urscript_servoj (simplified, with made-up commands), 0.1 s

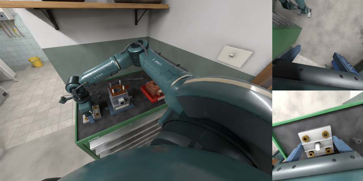R joints 96 24 -114 91 -84 69 -6, 483 -97 15, 1 0 -100, 94 -34 1, 97. L joints 1 116 14 106 119 -96 21, 351 416 275, 0 0 -100, 0 100 0, 110. Torso joints 488. Base. Head -46 42. Camera 88 -60 463, 52 -53 -67, -72 -70 0
right: servoj([1.6842, 0.4264, -1.9823, 1.5797, -1.4728, 1.2043, -0.1117])
right: rq_move(30)
left: servoj([0.0162, 2.0232, 0.2441, 1.8577, 2.0801, -1.6709, 0.3658])
left: rq_move(0)
set_torso([0.488])
set_base([0.000, 0.000, 0.0000])
set_head([-0.7997, 0.7303])

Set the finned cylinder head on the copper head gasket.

right: rq_move(66)
set_base([0.000, 0.000, -0.0001])
set_head([-0.7982, 0.7300])
